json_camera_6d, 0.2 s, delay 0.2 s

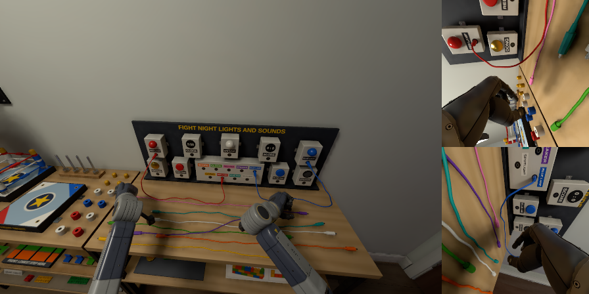R 268 254 611, 81 51 30, 9 -60 80, 8, tips 15 31 125, 15 63 126, 7 44 74, -10 40 66, -21 39 59. L -425 224 659, -80 43 42, -10 60 -79, 8, tips 15 -30 124, 15 -63 125, 7 -43 74, -10 -40 66, -21 -39 59. Base. Camera 627, 0 -84 -54
{"right": {"position": [0.268, 0.254, 0.611], "rotation": [-0.585, 0.617, 0.527, 0.085, -0.600, 0.796], "gripper": 0.008, "thumb": [0.015, 0.031, 0.125], "index": [0.015, 0.063, 0.126], "middle": [0.007, 0.044, 0.074], "ring": [-0.010, 0.040, 0.066], "little": [-0.021, 0.039, 0.059]}, "left": {"position": [-0.425, 0.224, 0.659], "rotation": [0.597, 0.674, 0.434, -0.099, 0.599, -0.795], "gripper": 0.008, "thumb": [0.015, -0.030, 0.124], "index": [0.015, -0.063, 0.125], "middle": [0.007, -0.043, 0.074], "ring": [-0.010, -0.040, 0.066], "little": [-0.021, -0.039, 0.059]}, "base": [0.000, 0.000, 0.000]}

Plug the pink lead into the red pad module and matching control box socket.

{"right": {"position": [0.272, 0.255, 0.612], "rotation": [-0.588, 0.615, 0.526, 0.086, -0.599, 0.796], "gripper": 0.008, "thumb": [0.015, 0.031, 0.125], "index": [0.015, 0.064, 0.126], "middle": [0.007, 0.044, 0.074], "ring": [-0.010, 0.040, 0.065], "little": [-0.022, 0.039, 0.058]}, "left": {"position": [-0.422, 0.223, 0.658], "rotation": [0.594, 0.676, 0.435, -0.099, 0.599, -0.795], "gripper": 0.008, "thumb": [0.015, -0.030, 0.124], "index": [0.015, -0.063, 0.126], "middle": [0.007, -0.043, 0.074], "ring": [-0.010, -0.040, 0.066], "little": [-0.021, -0.039, 0.059]}, "base": [0.000, 0.024, 0.000]}
